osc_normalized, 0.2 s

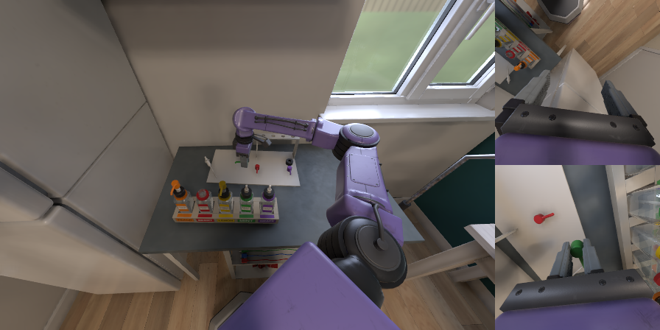R 518 -351 147, 1 -1 -100, -65 76 -1, 23. L 380 249 533, 0 0 -100, 0 100 0, 94. Base. Head -38 46. Camera 114 -50 653, 55 -43 -72, -61 -79 0

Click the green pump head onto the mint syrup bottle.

[-0.171, 0.125, 0.137, 0.000, 0.003, 0.622, 1.00, 0.000, 0.000, 0.000, 0.000, 0.000, 0.000, -1.00, 0.000, 0.000, 0.000, 0.000, 0.000]
